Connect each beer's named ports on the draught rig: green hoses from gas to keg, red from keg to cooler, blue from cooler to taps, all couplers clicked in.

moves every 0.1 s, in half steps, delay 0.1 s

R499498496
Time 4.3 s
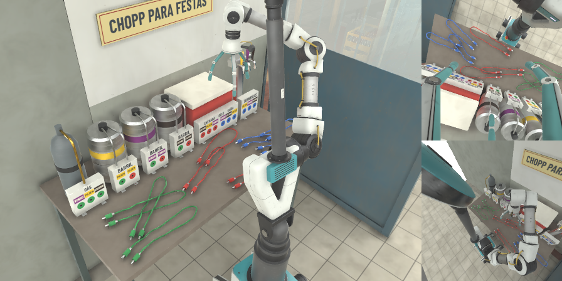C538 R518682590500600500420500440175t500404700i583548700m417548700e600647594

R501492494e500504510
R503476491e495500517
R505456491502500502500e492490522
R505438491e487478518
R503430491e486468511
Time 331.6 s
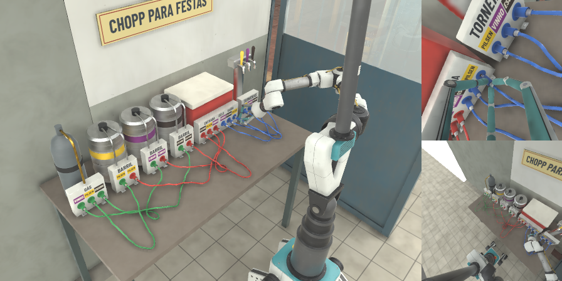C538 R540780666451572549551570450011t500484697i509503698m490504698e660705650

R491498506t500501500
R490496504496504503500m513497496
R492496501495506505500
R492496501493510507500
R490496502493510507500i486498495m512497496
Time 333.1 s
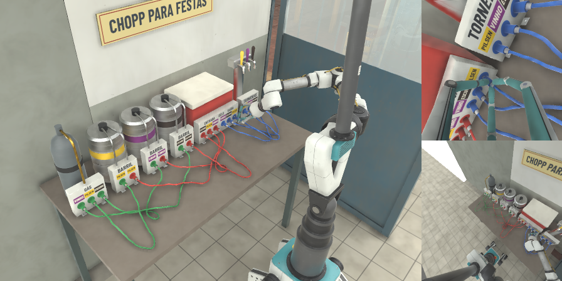C538 R538780667448570550543571445010t500487696i509503698m491505698e659706650

R488496510522500523500t500503499
R486494513520500521500
R483492517515500516500t500501500m516490493
R479490520t500501500i483490493e496502501
R477490520t500503499i481489492m518488493
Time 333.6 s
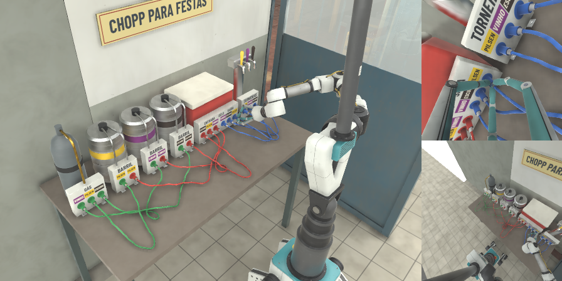C538 R537780668441557557534582454009t500490695i509505698m491508698e661710649

Rm518487493
Rt500502500
hold
Rt500501500
hold
R486492515m518485493
R495494505t500501500
R503500495
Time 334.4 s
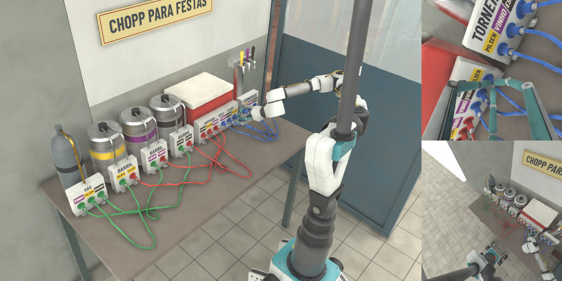C538 R536780669441557557534582454008t500492695i509507698m492509698e660710650

R510502490500500502500t500497501i488491495m511490495
R514500485497500496500t500491503i501500499m498498499
R510498488490500492500t500488503i510507501m490506501
R507496491485500484500t500489503i512510502m489508501
R502494498482500481500m489508502
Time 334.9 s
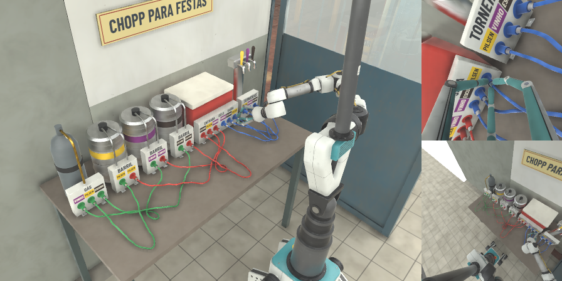C538 R538780667441558557535581453017t500482698i512506698m488506698e662710649

R497490496480500479500i503502501m493506501
R501472494483500483500m495504501
R506454489488500488500t500497500i502501500m494504500e502466500
R513434483492500491500t500492500i507504500m490506500
R523422478495500493500m496502500
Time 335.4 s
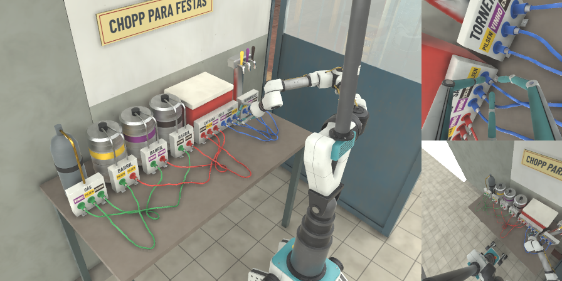C538 R539778666449571549544570444039t500475700i521512700m476515700e660705650

R534408464492500491500m500499500
R548398451488500488500
R559390439485500484500
R562388437483500483500e534452488
R559398439483500483500
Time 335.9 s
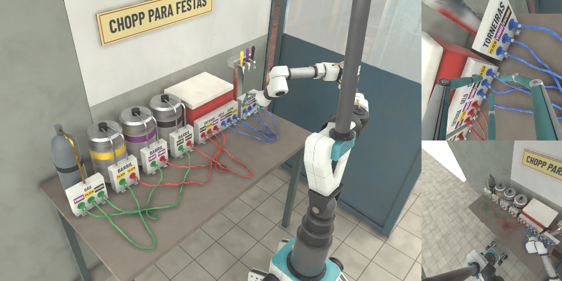C538 R546760659454577544548563439051t500468700i528516700m472516700e665697648

R552412446485500482500
R543430456487500486500
R531446466490500490500
R518466477495500493500
hold
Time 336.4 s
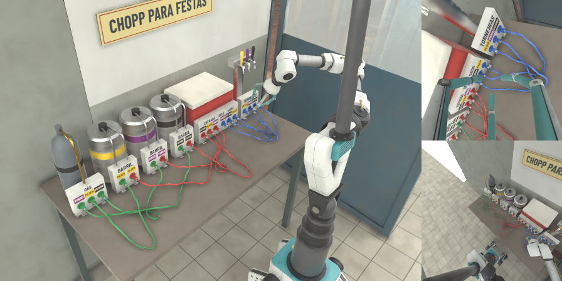C538 R557744648463586536554551434051t500468700i528516700m472516700e669690647

R503494493
hold
hold
hold
hold
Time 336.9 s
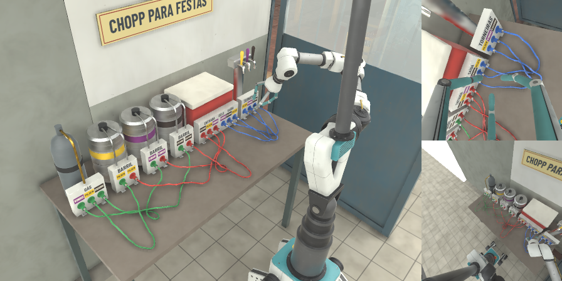C538 R559742647464587535555550433051t500468700i528516700m472516700e668689647

hold
hold
hold
hold
hold
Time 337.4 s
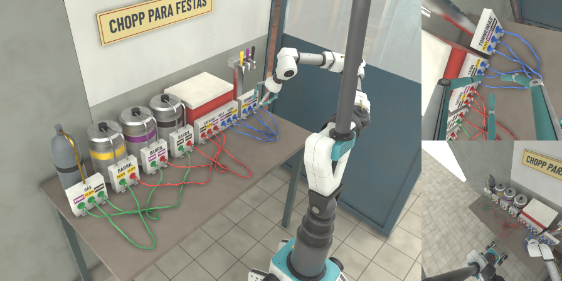C538 R559742647464587535555550433051t500468700i528516700m472516700e668689647

done
